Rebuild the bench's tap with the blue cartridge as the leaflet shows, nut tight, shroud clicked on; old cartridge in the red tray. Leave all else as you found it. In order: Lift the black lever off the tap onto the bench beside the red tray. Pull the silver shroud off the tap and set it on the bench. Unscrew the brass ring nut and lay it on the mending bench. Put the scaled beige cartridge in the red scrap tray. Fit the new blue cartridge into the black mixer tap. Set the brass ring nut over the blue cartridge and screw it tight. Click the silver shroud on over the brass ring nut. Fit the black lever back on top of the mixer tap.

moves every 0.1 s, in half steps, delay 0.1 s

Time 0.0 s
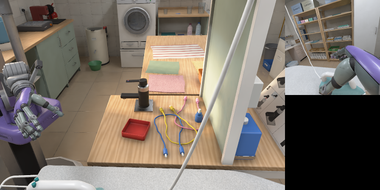C530 R429596374575562477487480403093t515490622i521603619m504605623r487605619l472601598e380587429

hold
R500496500
R500488500e500488500
R498476500e498476500
R498464500e500466500
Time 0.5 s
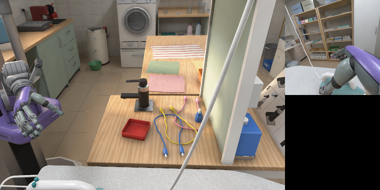C530 R429594374575562477487480403093t515490622i521603619m504605623r487605619l472601598e380586429

R500456500e502458500
R500450500e502452500
R498454500e500456500
R498460500e500462500
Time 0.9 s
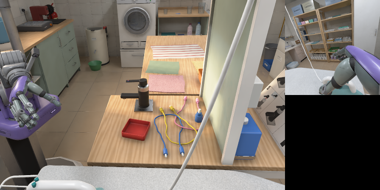C530 R429584374575562477487480403093t515490622i521603619m504605623r487605619l472601598e380578429

R500464500e500464500
R500462500e500462500
R500454500e498454500
R498452500e500454500
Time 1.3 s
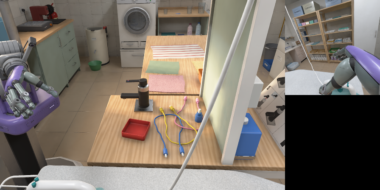C530 R429576374575562477487480403093t515490622i521603619m504605623r487605619l472601598e380569428

R498460500e500460500
R500460500e500460500
R500454500e502456500
R500456502e500458500
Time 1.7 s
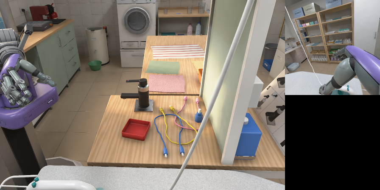C530 R429567374575562477487480403093t515490622i521603619m504605623r487605619l472601598e380560428

R498460502e500460500
R498458500e500458500
R500454500e500454500
R500452500e500454498
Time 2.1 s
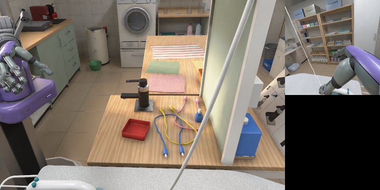C530 R429558374575562477487480403093t515490622i521603619m504605623r487605619l472601598e380551429

R500452500e500452498
R498458500e500458500
R498468500e500466500
R498478500
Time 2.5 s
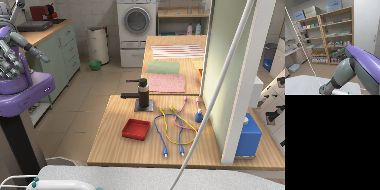C530 R429549374575562477487480403093t515490622i521603619m504605623r487605619l472601598e380541429

R500490500
R500496500
hold
hold
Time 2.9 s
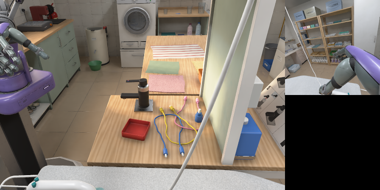C530 R429547374575562477487480403093t515490622i521603619m504605623r487605619l472601598e380539429

hold
B498501504
B493503516
B485505532
B478507547
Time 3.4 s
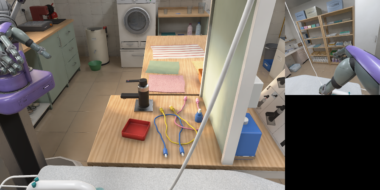C530 R431547377576562479489480403093t515490622i521603619m504605623r487605619l472602598e380539431

B474508558
B472509562
B473509560
B476508553
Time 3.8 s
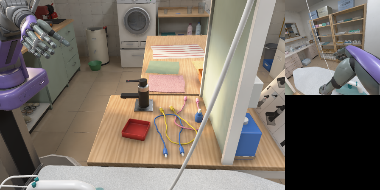C530 R439547405578562491505480402093t515490622i521603619m504605623r487605619l472602598e381539449

B482506539
B490503522
hold
hold
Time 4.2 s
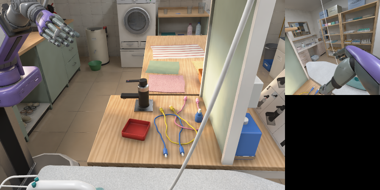C530 R442547425579561501517480403093t515490622i521603619m504605623r487605619l472602598e380539462

hold
hold
hold
hold
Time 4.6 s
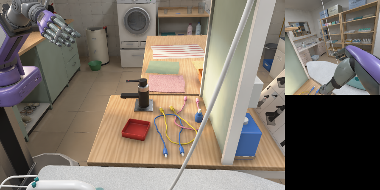C530 R443547425579562501517480403093t515490622i521603619m504605623r487605619l472602598e380539462

Ri501500500r500493502l500499501
Ri502500500m501500500r500469502l501484506
Rm502500500r502439484l505455503
Rm502500500r503437461l508440484
Ri501500500r501458458l508451470
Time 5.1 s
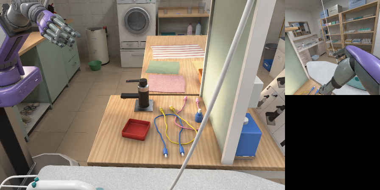C530 R443547425579562501517480403093t515490622i523603619m505605623r489573621l473583605e380539462

Rr500485474l505475473
Rr502497490l503491483
Rr501499496
R501502504t500504500i500497501m500497500l503498495
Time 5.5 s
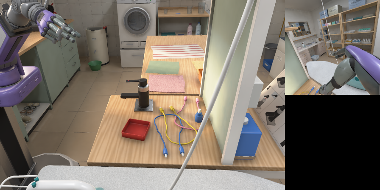C530 R443547425579562501517480403093t515490622i524603619m506605623r490532580l480534576e380539462

R507510509500498502500t500507500i500494502m500493500
R515522523501496504500t500510500i500491503m500490500
R526536539501492506500t500511500i500492502m500489500
R534548552500490510500t500511500i500491502m500489500
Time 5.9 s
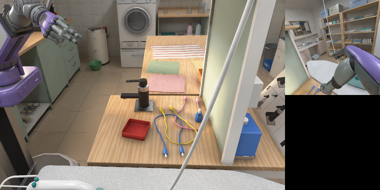C530 R445549427578563502518481404086t515497622i524598621m506599623r491531578l481532571e381540463

R543558560502488512500t500511500i500491501m500489500
R548564566502488514500t500503500i500492501m500495500
R550566569502488514500m500496500
R546566570502486512500t500499500
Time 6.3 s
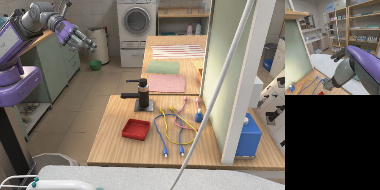C530 R453562440572569508527483405063t515509622i524586623m506586623r491531578l481532571e388547470

R544566570502486512500t500502500i500499500
R546568570504486513500t500504500
R548568570504486515500t500508499i500496500m500495499r500500499l501500498
R546566568502486514500t500501500i500500499m500499500r500501500l501501499
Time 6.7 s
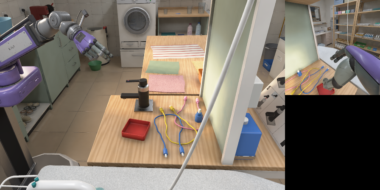C530 R463576455564575516537487408060t515509622i524584623m506585623r491531578l481532571e396555479

R546566570502488512500t500504500i500498500m500497500
R546566570502488512500t500498500i500502500m500502500
R546566568502486512500
R546564566502486512500
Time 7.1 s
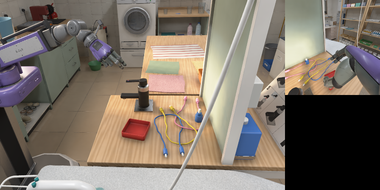C530 R473591470555581522546492412054t515513622i524583623m506582623r491532578l482533570e407563487

R543560562502488512500
R536552552502490511500
R526542541503492509500
R514540525
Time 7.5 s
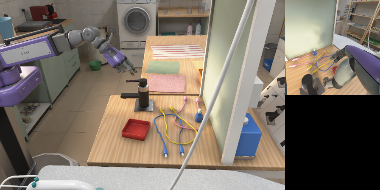C530 R482605484545585527554498416057t515511622i524584623m506584623r491532578l482533570e417570494

R506552511502498502500
R502544502
R498522498
hold
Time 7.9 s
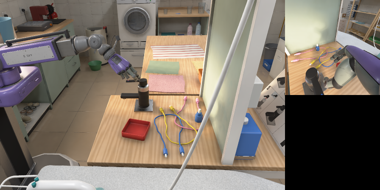C530 R484614487543586529556500417058t515511622i524584623m506584623r491532578l482533570e420577496

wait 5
R498498500
hold
hold
hold
R505502507t500501500
R517506519t500505500i500497500m500498500r500499499l501500500
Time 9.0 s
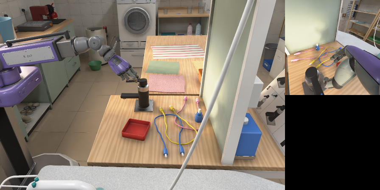C530 R484615487543586529556500417058t515511622i524584623m506584623r491532578l482533570e420578496

R535514536t499500500i500499500m500499500r500499500l500500501
R545520550t500502500i500499500m500499500
R543522547t500508499i500496500m500496500r500499497l501499498
R534522538t501500500i500499500m500499500r500500499l501500500
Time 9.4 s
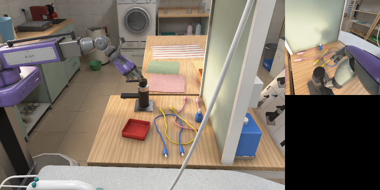C530 R491618494543586529556500417054t515513622i524583623m506583623r491531579l481532571e426580502

R519528521500498500500t500505500i500496500m500496500r500500498l501500499
R505534507t500496501i500499500m500499500r500501501l500501502
R498530500t500501500i500495500m500496500
R498518498t500501500i500495500m500496500
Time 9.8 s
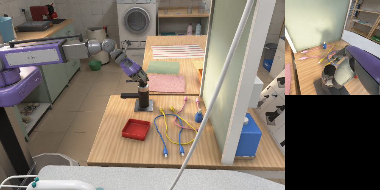C530 R496624500542586529556500417047t515517622i524579623m506579623r492531577l482532570e431585506

R498506498t500503500i500495500m500496500
Rt500503500i500495500m500496500
Ri500494500m500496500
Rt500503500i500494500m500496500
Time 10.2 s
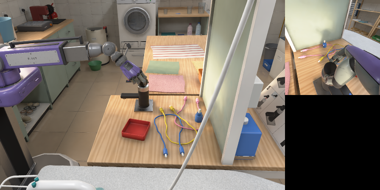C530 R496627500542586529557500418041t515518622i524573623m506575623r491532578l482533571e431587506

Rt500499500i500499500m500496500
Rm500498500
Rt500507498i499494499r500499499l501500499
Rt500514497i499491498m500495498r500499496l501499496
Rl502499496
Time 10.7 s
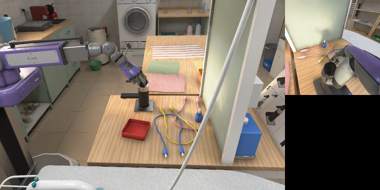C530 R496627500542586529557500418037t515519622i524571623m506572623r492531578l482532570e431587506

R498496500t501512498i499492499m500494498r500499496l502499496
R498488498r500499496l502500496
R498478498r500499496l501499496
R496466497m500495499r500499496l501499496
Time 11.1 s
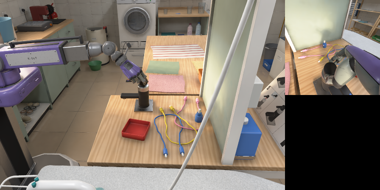C530 R496626500542586529556500417036t515520622i524570623m506571622r492530573l483531564e431587506

R496464499r500499496l501499496
R498472500t502513498i499492499r500499496l501500496
R500484500t502515496i499491498m500495498r500499496
R498490498t502517496i499490498m500494498r500499496l500500498
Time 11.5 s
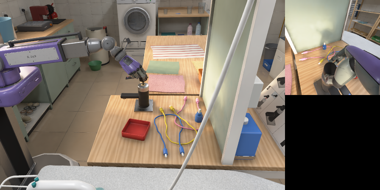C530 R496620500542586529557500418036t515520622i524570623m506571622r492529569l484530559e431582506

Rt502518496m500493498r500500496l500500498
Rt502517496i499489498r500500496
hold
R498496498
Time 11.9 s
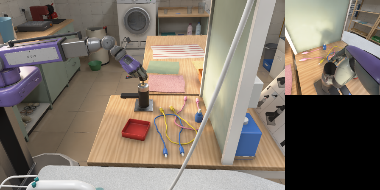C530 R496619500542586529557500418035t515520622i524570623m506570622r492529565l483530557e431581506

R497486495
R492480489500502502500
R484494471499502506500
R475516453497502508500
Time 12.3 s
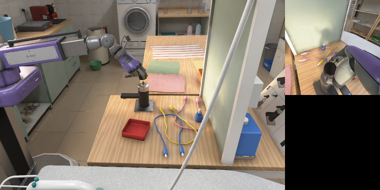C530 R495617498542586529556500417035t515520622i525570623m506570622r492528565l483530556e431579506

R466536434496502512500
R460546423498504514500
R461556425498504512500
R467568438496502510500
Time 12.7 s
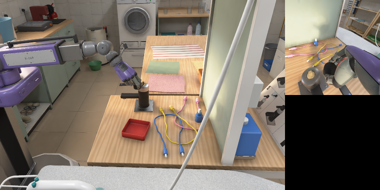C530 R488626484535590526554503416035t515520622i525570623m506570622r492528565l483530556e428583497

R478584458497502508500
R488594476499502506500
R493598491t503517496i498489498m500494498r500500498
R496594497
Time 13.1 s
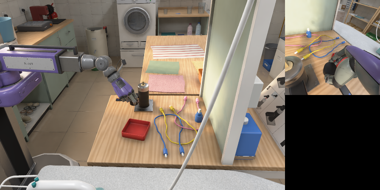C530 R484645476531592525553505415035t515520622i525570623m506570622r492528565l483530556e426596490

R496576499
R496554499
R498532500
R498518500t502513497i499492499m500496499
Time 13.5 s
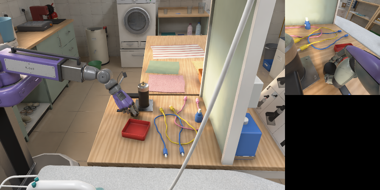C530 R484660476531592525553505415035t516520622i524570623m506570622r492528565l483530556e426609489

R498506498498498500500t501504500i499497500m500499500r500500499
Rt500499500i500501500m500501500r500500501
Rr499500500
Ri500501500m500501500r500500499
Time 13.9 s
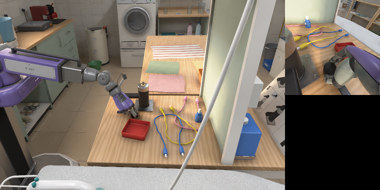C530 R484661476531592524554504416038t516518622i524571623m506571622r492528565l483530556e426612489

Rt500500499i500501500m500501500r500500499
Rt500498500i500503500m500503500
Rt499494500i500508500m500507500r500500503l500500502
Rt499493500i500510499m500509500r500500505l499500508
Rt499496500r499502508l499500507
Rt500499500r499502507l499501510
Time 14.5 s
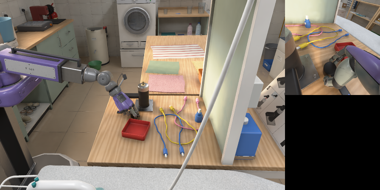C530 R484661476531592524554504416050t515513622i524579623m506578622r492528568l483530559e426612489

R500492500t500498500i499504500m500505500r499501504
R500480500t500494500i499507500m500508500r500501503l500502505
R498460500t500493500i500507500m500508500r500501503l500501502
R498436500l500501502
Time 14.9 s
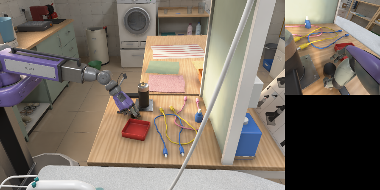C530 R484660476531592524554504416060t515510622i524585623m506585622r491530575l482531568e426610489

R498414500t500498500i500502500l500501502
R500400502
R504402511501504496500
R512416526501512494500
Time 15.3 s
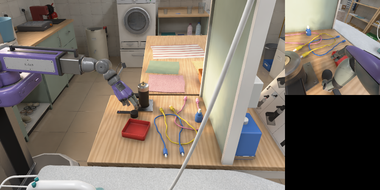C530 R484643477531592524554504416070t515505622i524590623m506590622r492531578l482532570e426597490

R521438546502520490500
R528456563502528488500
R531470572502530486500
R533478572503532484500
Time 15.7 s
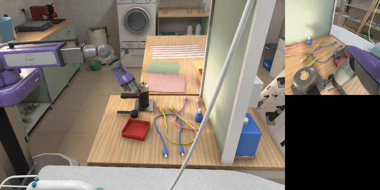C530 R488629485539590520542502409070t515505622i524590623m506590622r492531578l482532570e429587500

R529484561502528486500
R521492548502520490500
R512514528501512494500
R504544513
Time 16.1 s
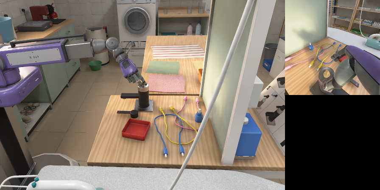C530 R495626498551585512523500403070t515505622i524590623m506590622r492531578l482532570e435586516

R500552502t500504500i500494500m500496500
R498536498t500505500i500493500m500495500
R498516498i500494500m500495500
Rt500503500i500494500m500495500
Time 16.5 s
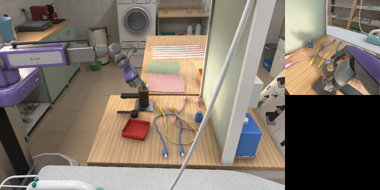C530 R496634500552585511521500402063t515508622i524585623m506587622r492531578l482532570e436594518

R498500498t500502500i500493500m500495500
Rt500502500i500498500m500495500
Rt500498500m500496500
Rt500501500i500498500m501500500
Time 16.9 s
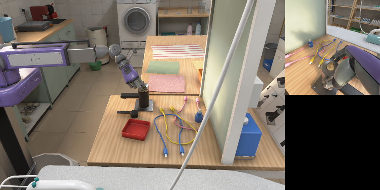C530 R496635500552585511521500402057t515509622i524581623m506581623r492531578l482532570e436595518

Rt501515498i499491500m500494499r500500498l501500499
Rt502530494i499484499m500486497r500499496l501499496
Rt503538489i498479497m499480495l502499496
Ri498479497r500499496l502499496
R498496498t503538488i498477496m500480494r500499496l502500496
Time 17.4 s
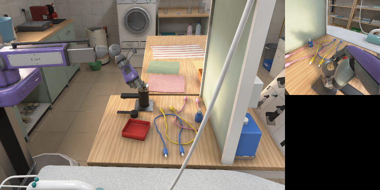C530 R496635500552585511521500402052t515513622i524580623m506580623r492530575l483531566e436595518

R498492498r500499496l501499496
R498486498r500499496l501499496
R496478497r500499496l500499496
R498468500
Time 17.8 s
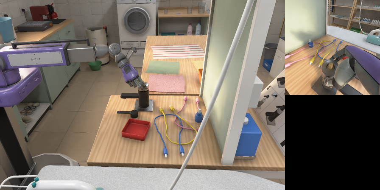C530 R496634500552585511521500402052t515513623i525579623m507580622r492529571l484530561e436593518

R498460500m499480495r500499496l500500498
R498456498r500499496l500501498
R498454498
R498462498
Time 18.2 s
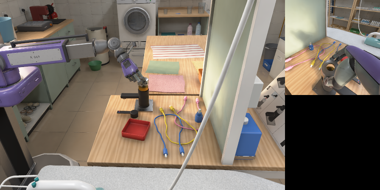C530 R496625500552585511521500402052t515513623i525579623m506580623r492528567l483531558e436587518

R498476500t504538487r500501498
hold
hold
R498498498r500500498
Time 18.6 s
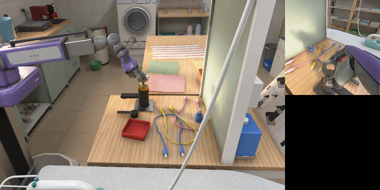C530 R496621500552585511521500402052t515513623i525580623m506580623r492529565l483531557e436583518

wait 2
R502486500500502500500
R509476506500504500500
R524488514500508500500
R541508525500514502500
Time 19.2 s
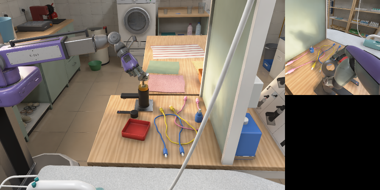C530 R497619500552585510520500402052t515513623i525580623m506580623r492528564l483531557e437581519

R561524538500520502500
R574532546502526502500
R581538549502528502500
R580540547501526504500
